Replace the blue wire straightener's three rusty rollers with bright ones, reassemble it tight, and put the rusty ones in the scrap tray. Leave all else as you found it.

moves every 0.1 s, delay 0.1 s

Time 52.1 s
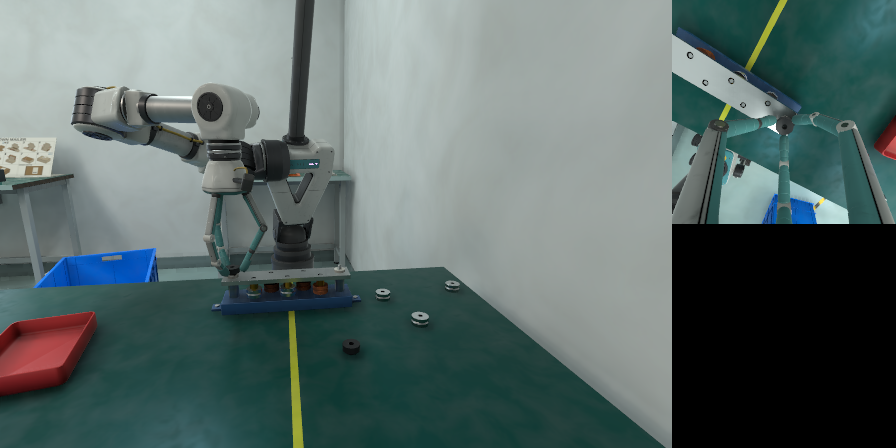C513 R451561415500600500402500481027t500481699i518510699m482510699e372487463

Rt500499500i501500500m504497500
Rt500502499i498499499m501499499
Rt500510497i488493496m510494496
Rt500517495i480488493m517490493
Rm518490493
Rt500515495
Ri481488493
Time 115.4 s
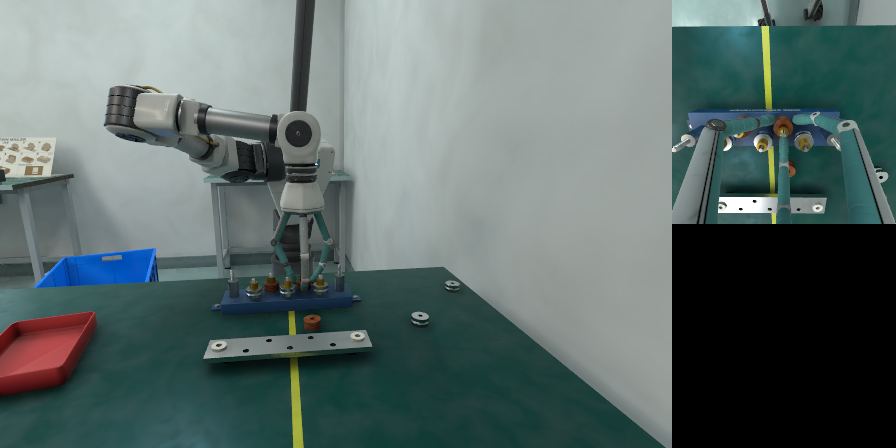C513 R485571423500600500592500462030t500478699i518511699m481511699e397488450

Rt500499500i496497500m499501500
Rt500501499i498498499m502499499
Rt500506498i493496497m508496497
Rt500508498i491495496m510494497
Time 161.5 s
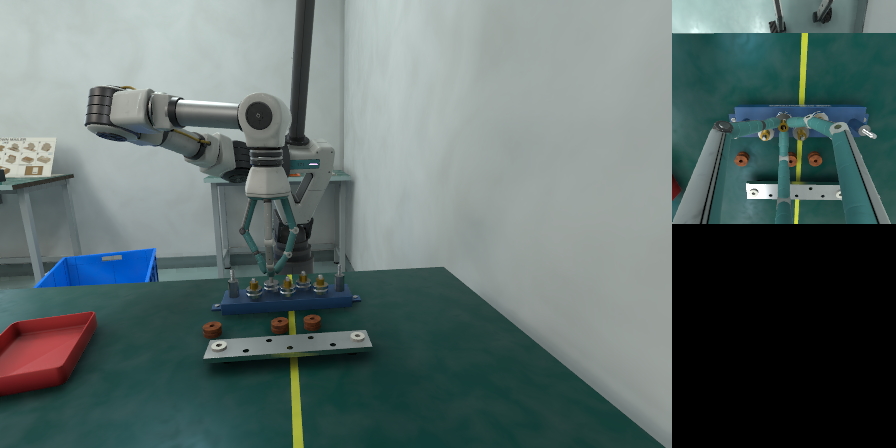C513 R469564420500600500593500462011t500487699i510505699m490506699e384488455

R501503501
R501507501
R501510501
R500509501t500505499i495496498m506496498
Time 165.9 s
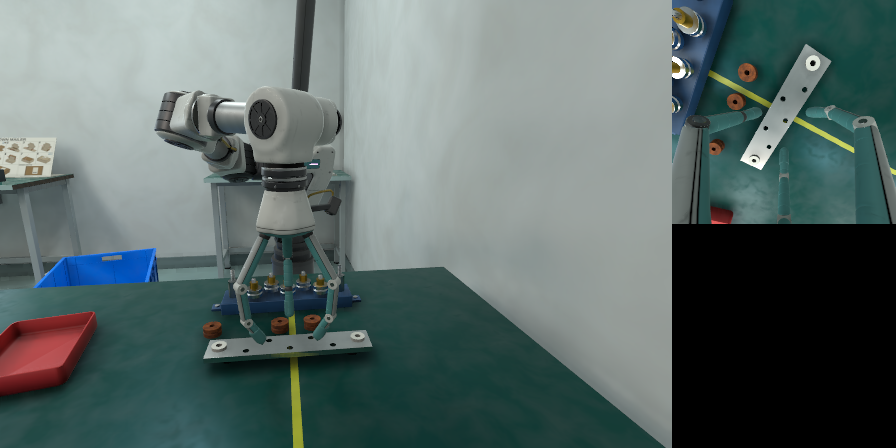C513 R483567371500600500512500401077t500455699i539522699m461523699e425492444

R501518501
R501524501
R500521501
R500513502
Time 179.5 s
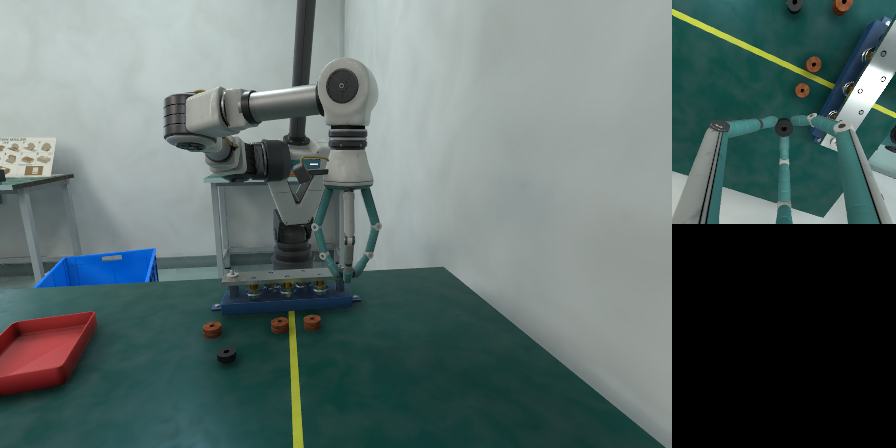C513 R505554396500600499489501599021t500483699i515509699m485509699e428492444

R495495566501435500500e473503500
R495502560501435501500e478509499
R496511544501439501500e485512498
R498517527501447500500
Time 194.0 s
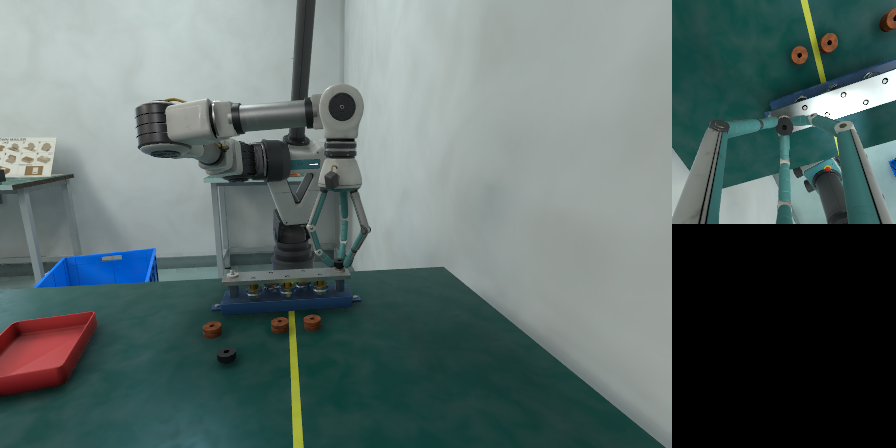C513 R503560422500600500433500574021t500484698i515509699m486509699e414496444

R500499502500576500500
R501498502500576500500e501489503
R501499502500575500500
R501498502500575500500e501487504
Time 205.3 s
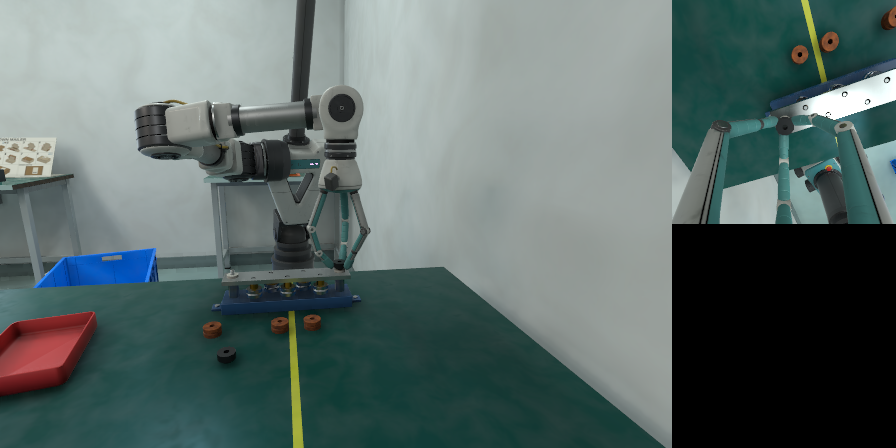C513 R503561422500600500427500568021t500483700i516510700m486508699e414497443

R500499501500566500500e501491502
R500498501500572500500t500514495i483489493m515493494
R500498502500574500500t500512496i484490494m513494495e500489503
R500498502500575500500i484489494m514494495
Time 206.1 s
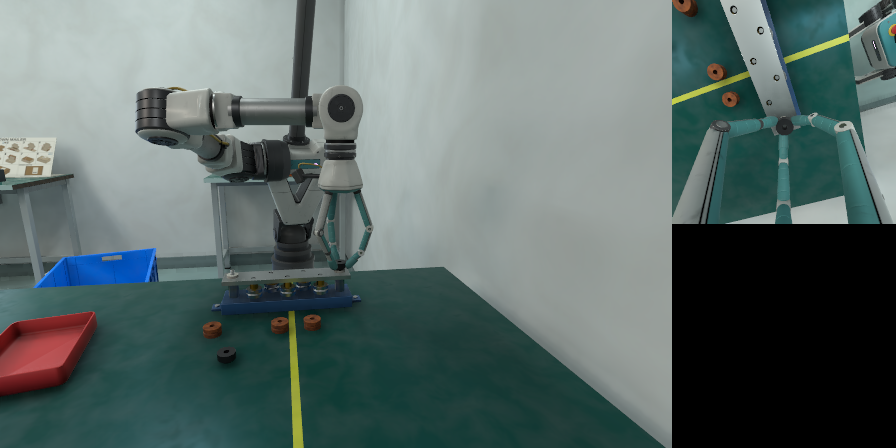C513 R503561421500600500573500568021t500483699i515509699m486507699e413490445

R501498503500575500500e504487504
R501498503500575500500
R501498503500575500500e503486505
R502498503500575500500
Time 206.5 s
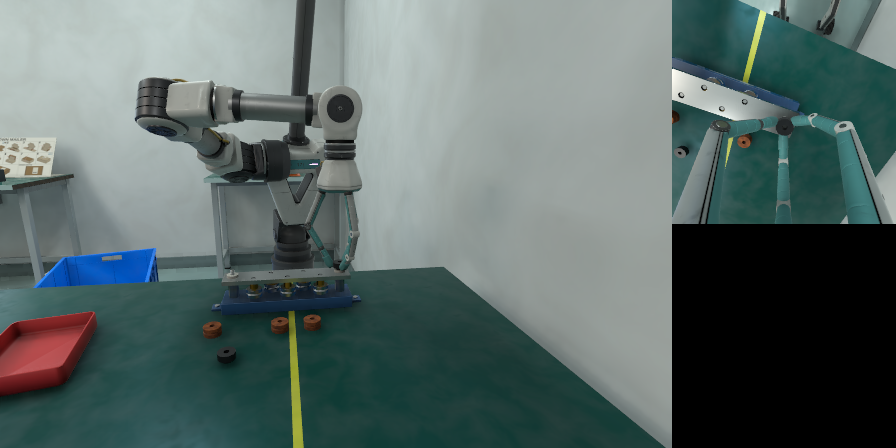C513 R502561422500600500599500485021t500484699i515510699m486507699e414485447

R502498502500575500500e505484506
R502498502500574500500
R502498502500574500500
R503498502499575500500e507484507
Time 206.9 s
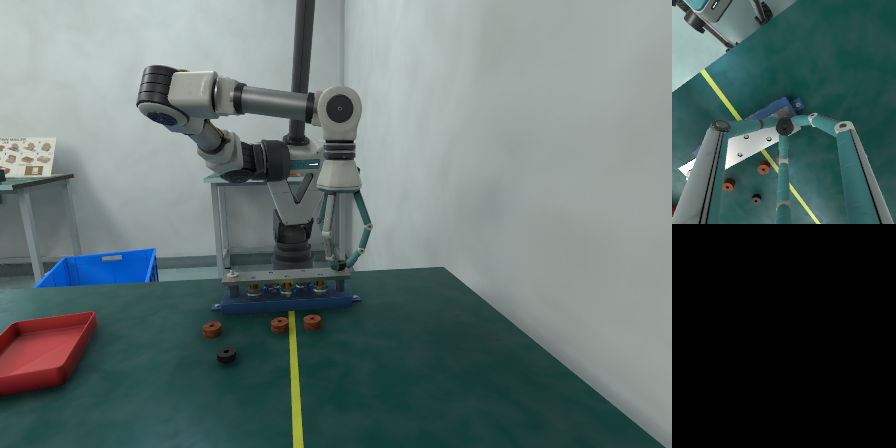C513 R502561422500600500551500414021t500484699i515509699m486507699e415479449

R502498501499575500500
R502498501499571500500e506482509
R502498501500550500500t500515495i477493492m517485492
R502498501500527500500i475495492m516482492
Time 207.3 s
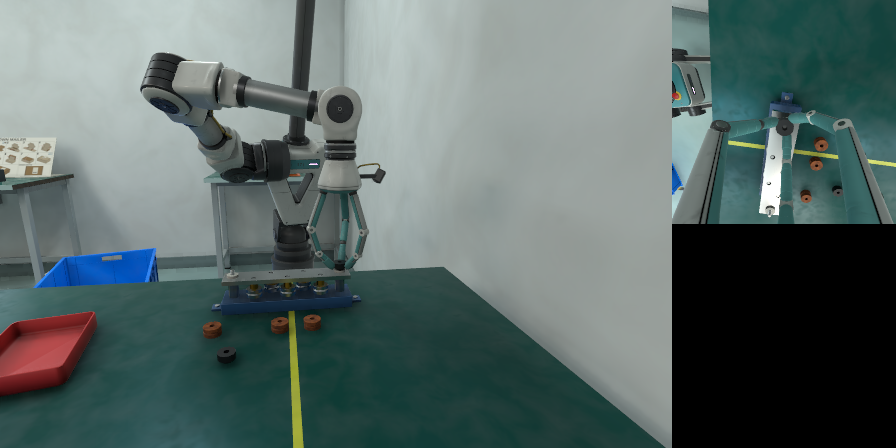C513 R503561422500600500468500405021t500485698i517504699m489513699e417473452

Ri474497492m515481492
Ri474498492m514480492
R501498501
Ri474499492m514479492
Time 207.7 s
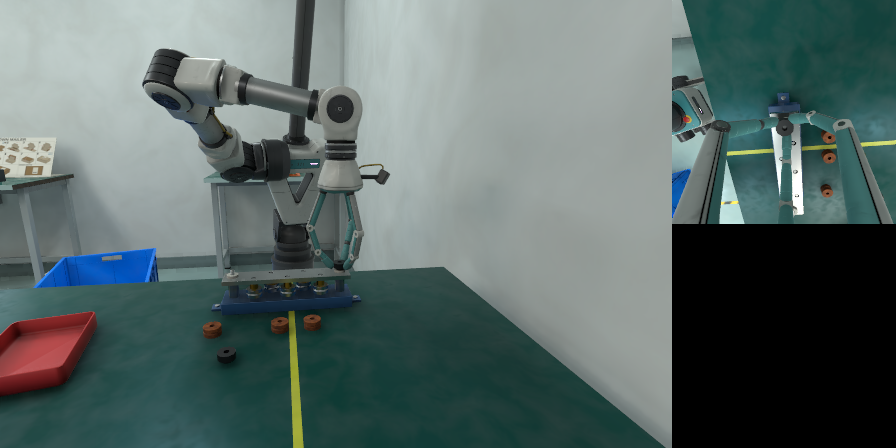C513 R503561422500600500455500411020t500485698i517505699m488512699e418471453

R501498501500513500500t501517495i471497491m518477490
R501498501499537500500t501517494i470497490m518476489e505491505
R500498501499546500500t501517494i471497490
R500498501499534500500t501517494
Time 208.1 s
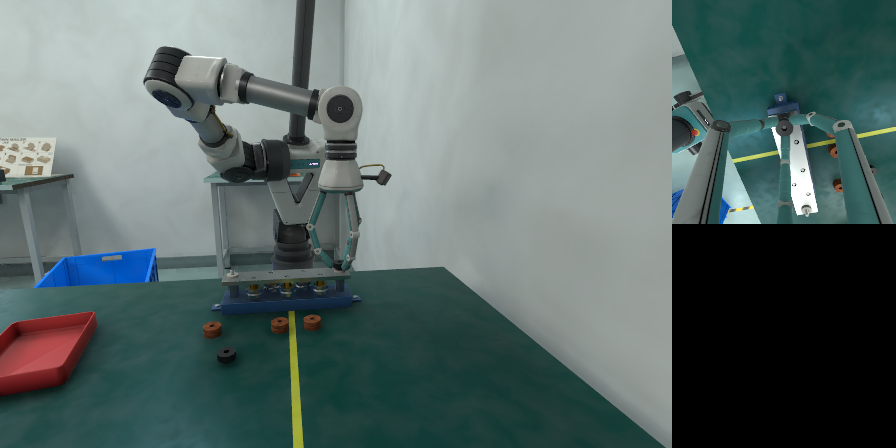C513 R503561422500600500435500424020t500485699i516506699m486511699e418470454

Rt501517494i470499489m518476489
Rt501517494m517474489
Ri469501490m517473489
R500498501500501500500i469502490
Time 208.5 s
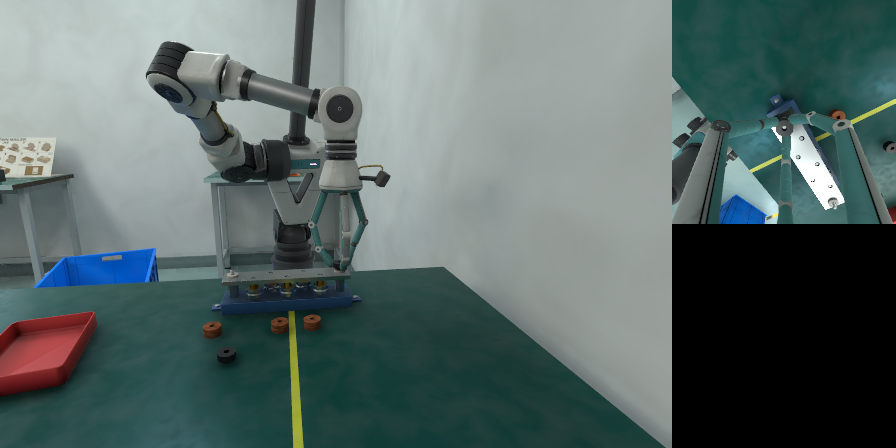C513 R503561422500600500421500439020t500485698i516505699m487512699e419468455

Rt501513496i479495493m516485493
Rt500504499i492500498m504493498
Rt500499500i500501500m499500500
Rt500499500i501501500m498500500
Rt500499500i501502500m498500500
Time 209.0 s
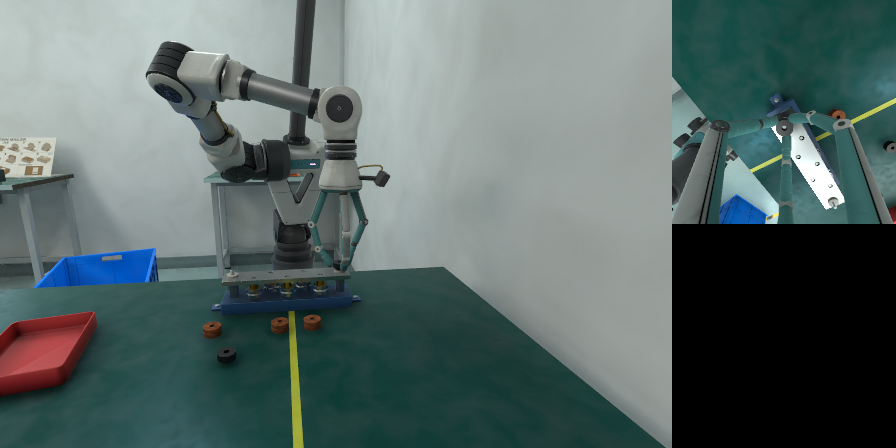C513 R503561422500600500421500439023t500483699i517505699m487513699e419468455

Rt500498500i501502500m498500500
Rt500497500i502503500m497501500
hold
Rt500498500i502502500m498500500
Rt500498500i501503500m498498500
Ri500503500m498498500
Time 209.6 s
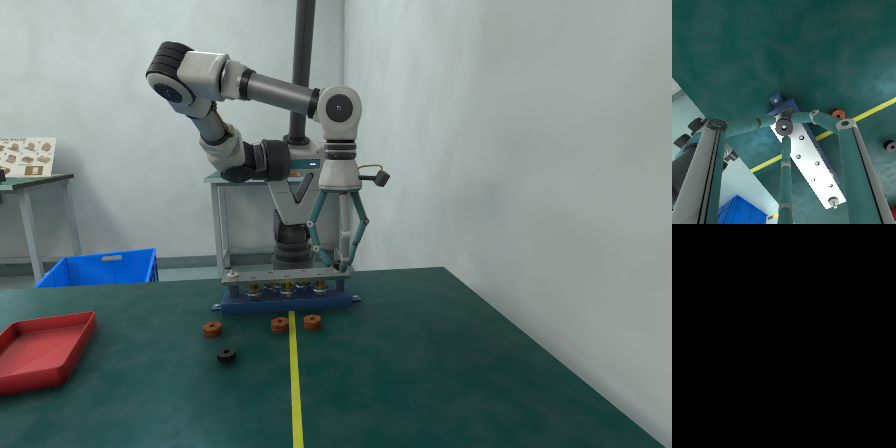C513 R503561422500600500420500439031t500479699i520508699m482514699e419468455

hold
Rt500499500
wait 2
R500490502500496500500t500498500i501501500m498500500
R499480500500490500500
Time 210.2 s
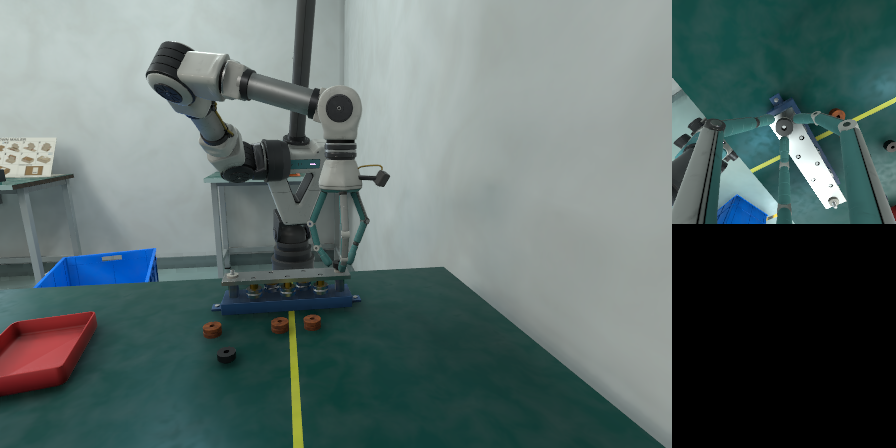C513 R503561422500600500421500439034t500477699i520511699m480512699e419468455

R493473492500475500500i501501500e492503499
R485474482500461500500e487509496
R472481468500451500500e480517492
R461488455500448500500e477524489
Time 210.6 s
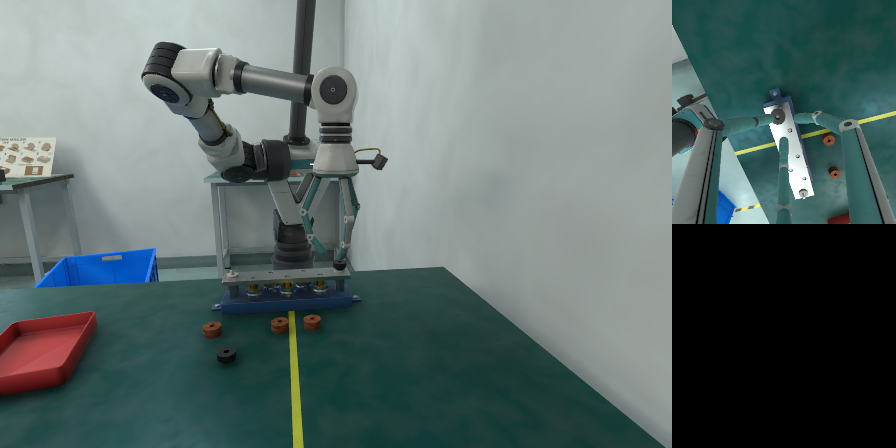C513 R500553418500600500444500417037t500475699i522512699m479512699e416468455

R454495447500446500500e475528489
R451500443500446500500e480531487
R450504443500445501500e484531488
R450507443500445501500e489530489
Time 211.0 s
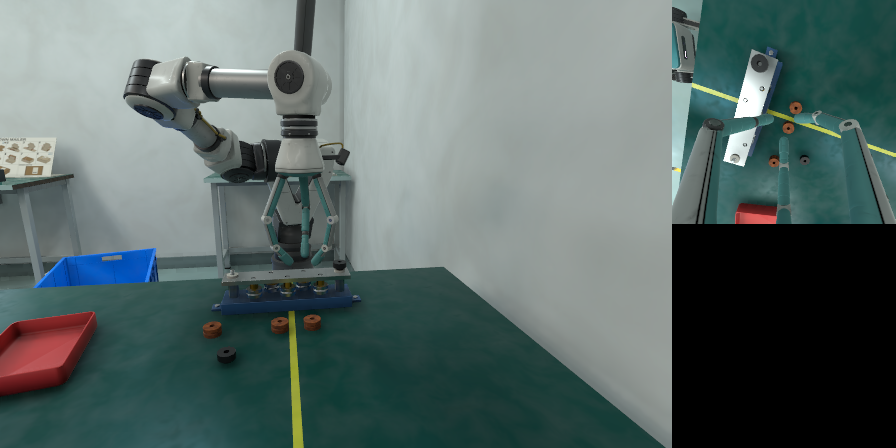C513 R484551399501600500504500400037t500475699i522512699m478512699e408476452

R451513444499445501500e494529489
R454519446499446500500e499528489
R460528453499446500500
R467535463499445500500
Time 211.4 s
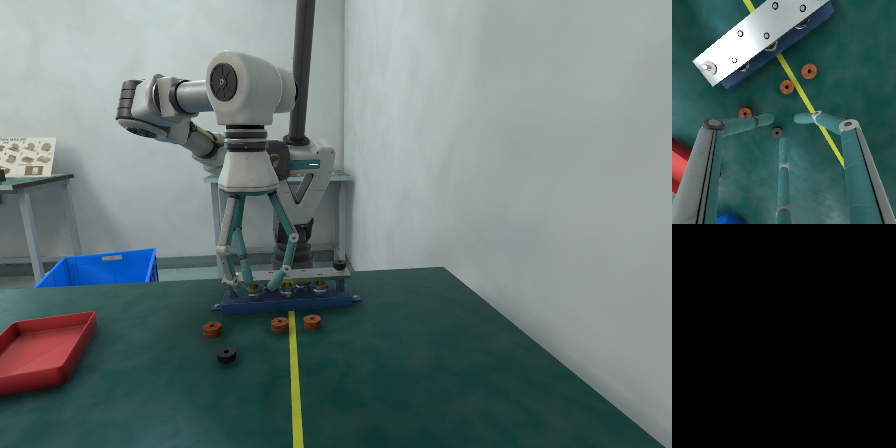C513 R467557380501600501563500423037t500475699i522512699m478512699e404486448

R478536476499445500500
R488530487499448500500e501524493
R495518496499464500500e502513496
R499508500499481501500
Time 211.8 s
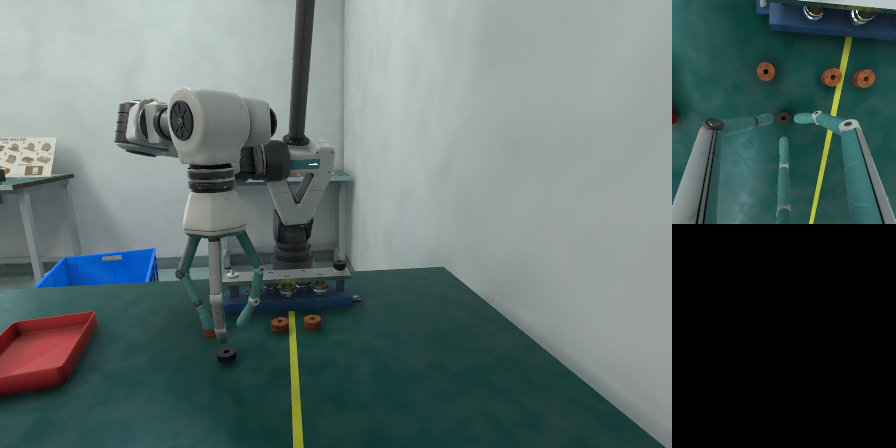C513 R460568371501600501595500469037t500475699i522512699m478512699e403496446

hold
hold
hold
hold
hold
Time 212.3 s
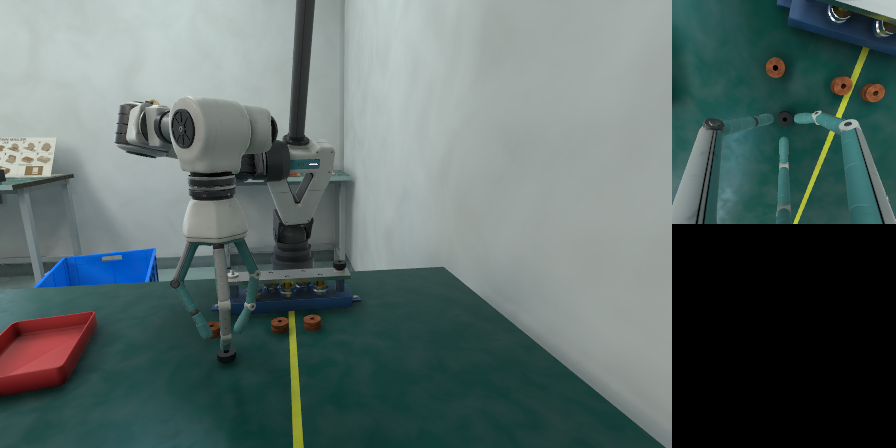C513 R459570371500600500599500485037t500475699i522512699m478512699e403496445

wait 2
R502508503
R502517503
R501523503
R500520502
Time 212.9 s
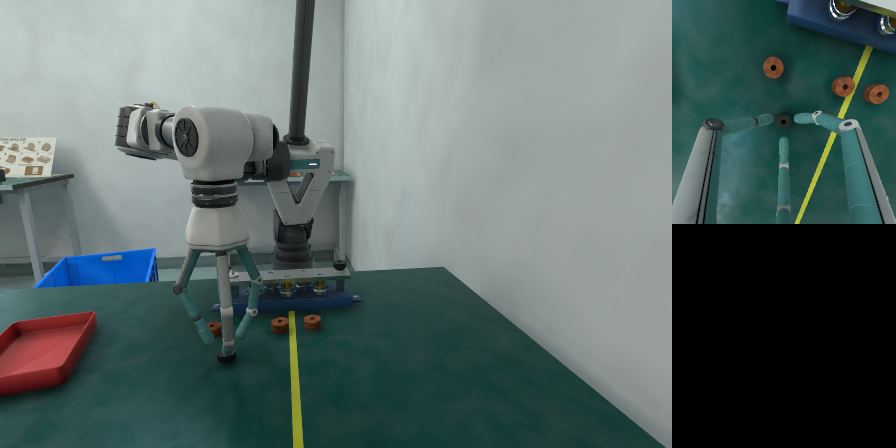C513 R460574371500600500599500485037t500475699i522512699m478512699e403497445

R500512502
R501505502
hold
R501499502t500502500i498499500m502499500
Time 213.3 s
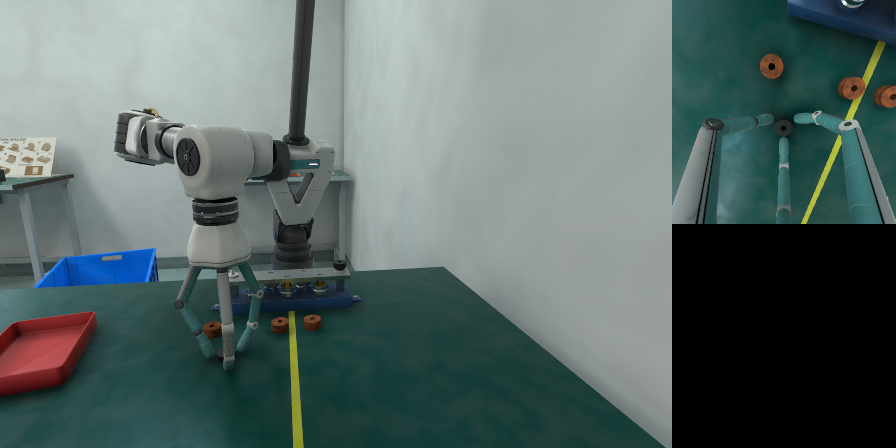C513 R460579371500600500599500485037t500475699i522512699m478512699e403500445

Rt500504500i496498500m504498500
Ri496498500m504498500
Rt500504500i496498500m504498500
Rt500504500i496498500m504498500
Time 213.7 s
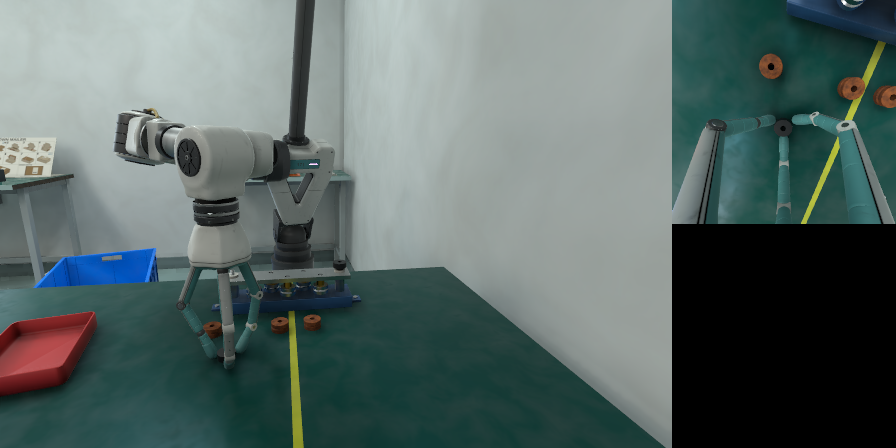C513 R460579371500600500599500485029t500479699i518510699m482510699e403500445

Rt500504500i496498500m504498500
Rt500499500i496498500m500499500
Rt500502500i496498499m504497499
Rt500507498i492495497m509495497
Rt500511497i490494496m513494496
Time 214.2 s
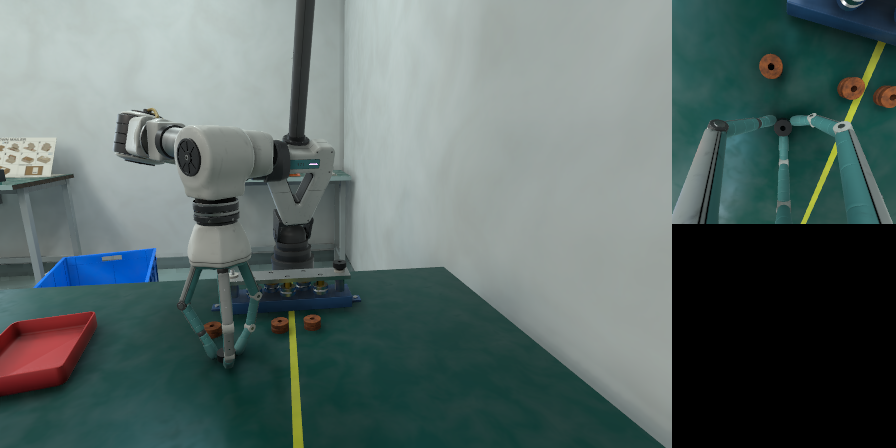C513 R460579371500600500599500485024t500480699i515509700m483509700e403500445

Rt500508497i492495496m510495496
Rt500507498
Rm508493497
Ri491494497
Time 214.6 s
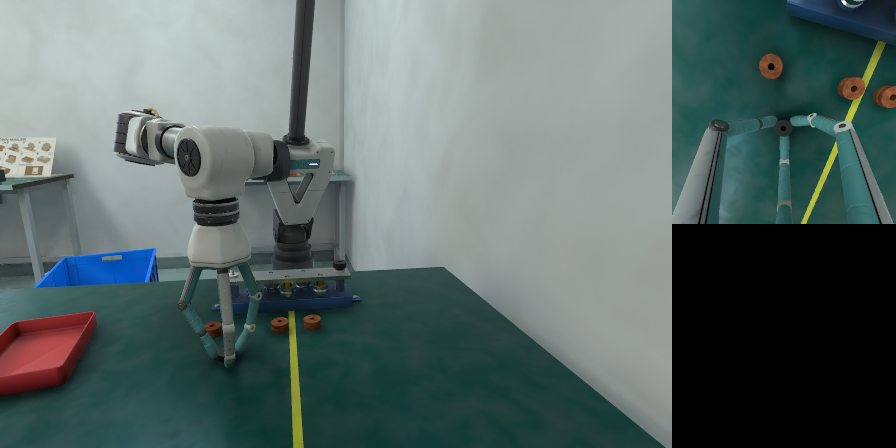C513 R460579371500600500599500485022t500482699i514509699m486509699e403500445

hold
Rm510494497
Rm510494496
R500495501500496500500t500508497i491494497
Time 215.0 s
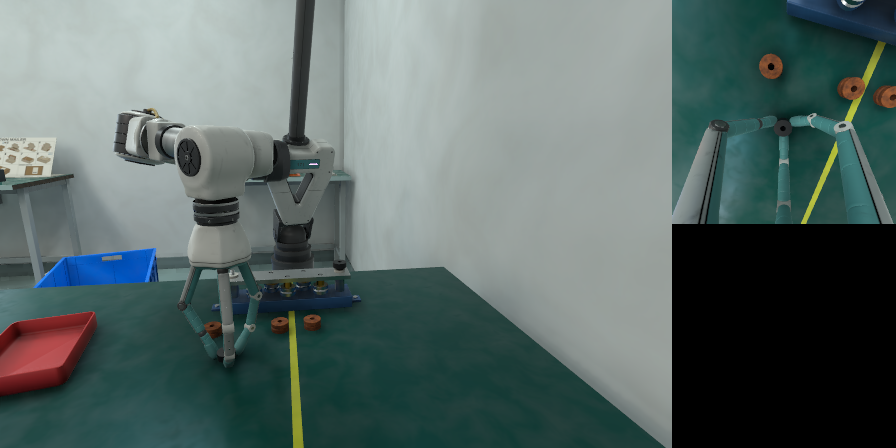C513 R460579371500600500599500485022t500482699i514508699m485509699e403500445

R500488501500488500500m510493496
R500478503500474500500e502493502
R500466506500457500500t500509498i490493497m510493496
R498457514500444500500m511492496
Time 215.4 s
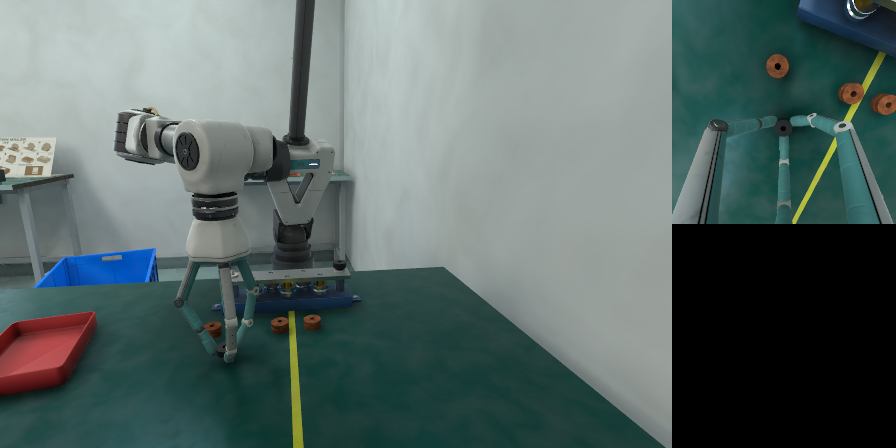C513 R460576371500600500600500498022t500482698i514508699m485509699e402499445

R497454522500438500500i489492496e486488507
R494456532500436500500t500510497i488492495m512491495e476488511
R492462542500435500500e470492512
R491470549501435500500e466496514
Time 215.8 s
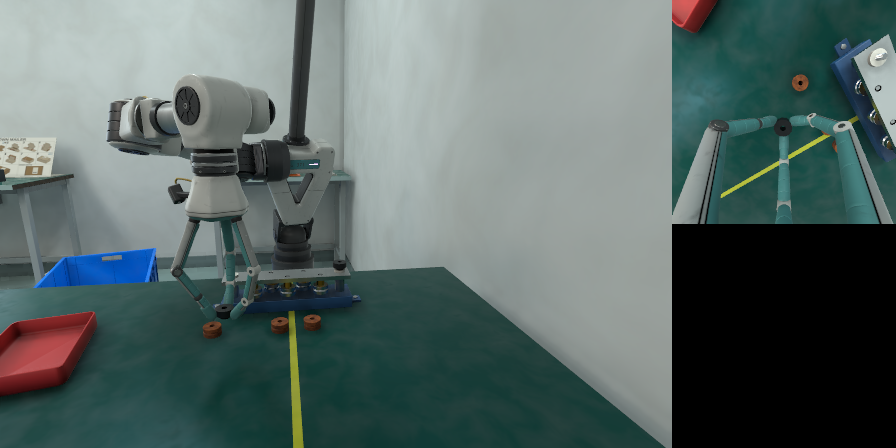C513 R459563376500600500584500554022t500482699i514508699m485509699e397494448

R490478554501435500500e464499515
R490485556501435500500e465503515
R489490557501435500500e466507515
R490495555501435500500e468509515
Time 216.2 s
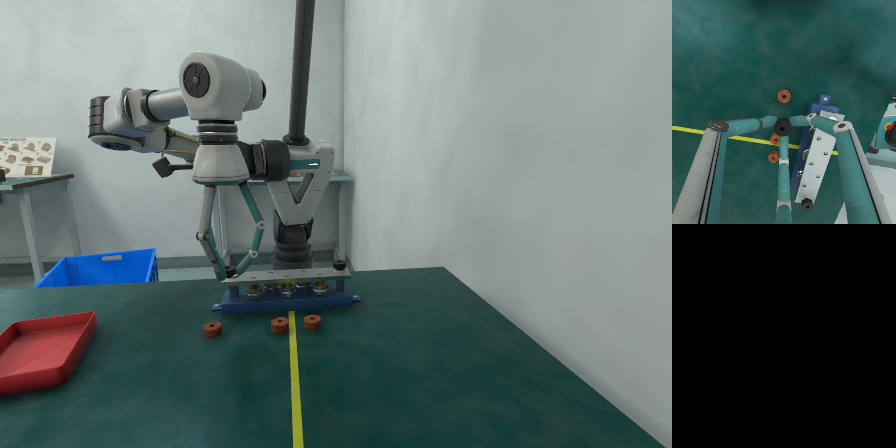C513 R455553395500600499512501599021t500482699i514508699m485508699e384493453

R491502550501435500500e472512513
R493509539501438500500e478513510
R496515525501443500500e486514505
R498514513500456500500
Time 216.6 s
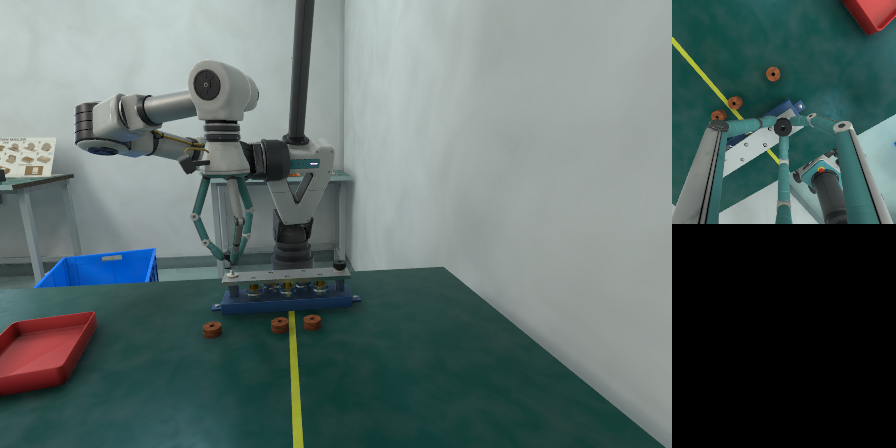C513 R452553412500600500439500579021t500482699i514508699m485508699e373496458

R500510506501474500500
hold
hold
hold
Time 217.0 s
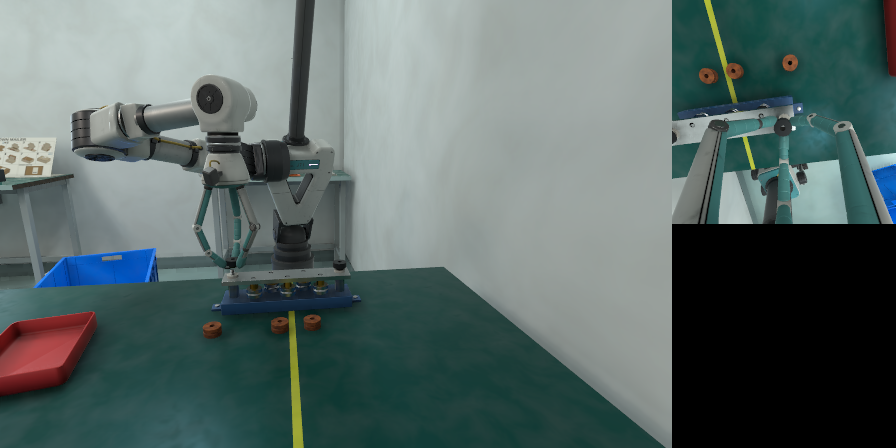C513 R451558415500600500413500550021t500482699i514508699m485508699e371499459

hold
hold
Rt500511497i489492496
R500498501499500500500
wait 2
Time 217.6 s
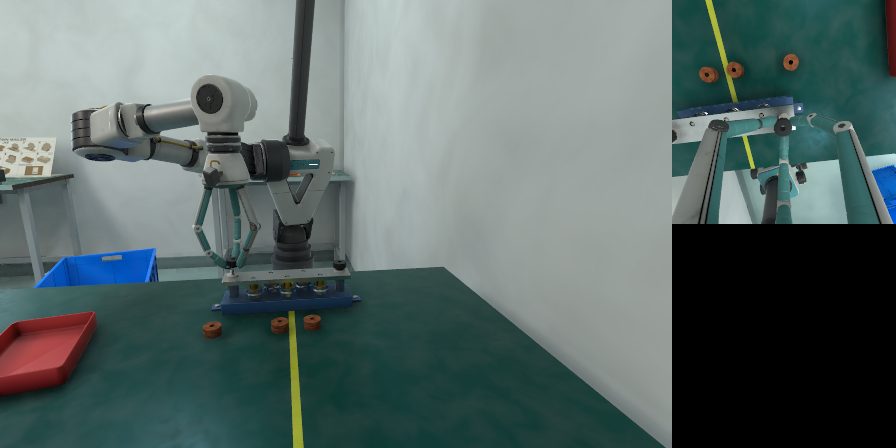C513 R451558415500600501413500550021t500482699i514508699m485508699e372499459

hold
hold
R500501501
R499504501
R499506501
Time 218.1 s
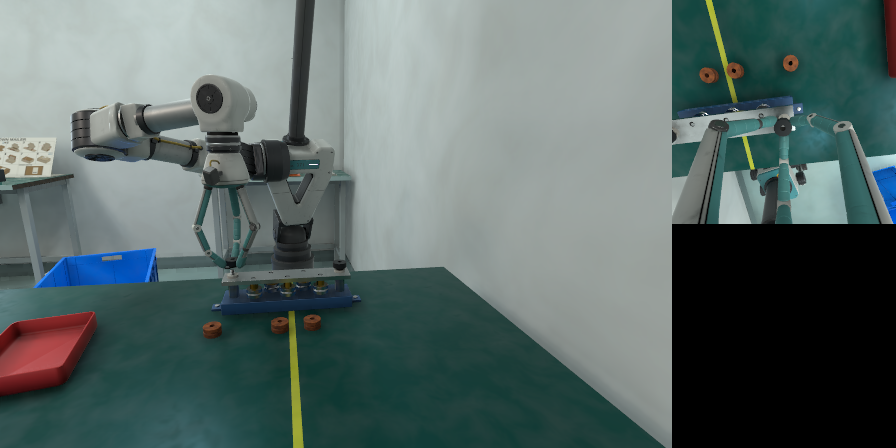C513 R451558415500600500413500550021t500482699i514508699m485508699e371499459

R500507502
R500505502
hold
Ri489491496m511491496
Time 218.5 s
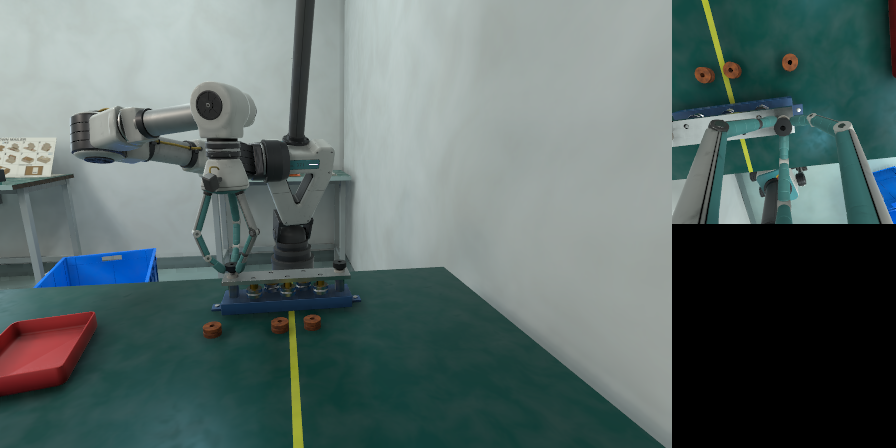C513 R451560415500600500413500550021t500482699i514508699m486508699e371500459

hold
hold
R501499502500525500500t500515495i484489493m516488493
R501499502500550500500t500517494i482488492m517487492e502496500
R501499502500568500500
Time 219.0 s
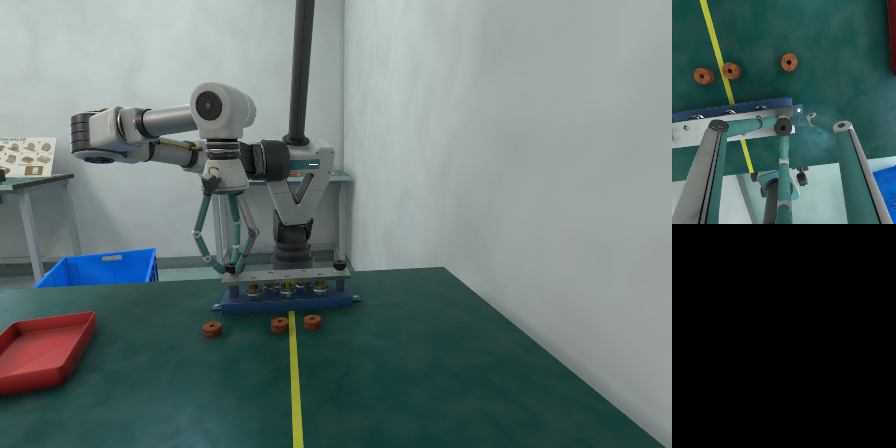C513 R451560415500600500417500555021t500482699i515507699m486508699e371500459

R502499502500573501500t500516495m516486493
R502499502500575501500e500495501
R502499502500575500500
R502499502500575500500e501494501
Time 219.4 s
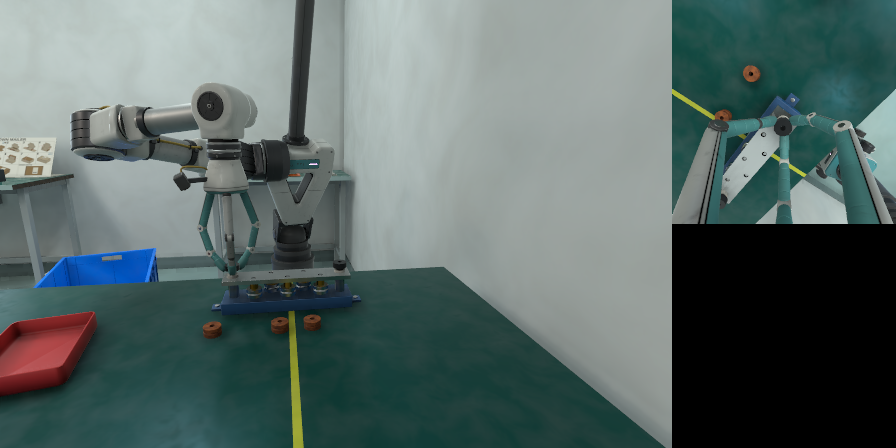C513 R451560415500600500474500596021t500482699i515507699m486508699e371498460

R502499502500575500500
R502499502500576500500e503494500
R502499502500576500500
R502499501500575500500e503494500
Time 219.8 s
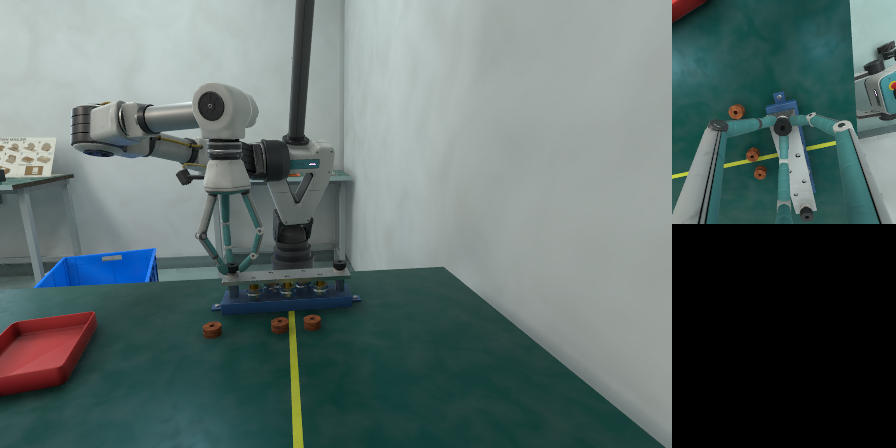C513 R451560415500600500568500574021t500481699i514507699m486508699e371496460

R502499501500575500500
R501499501500575500500e501493501
R501499501500576500500
R501499501500576500500i484490494m517486493
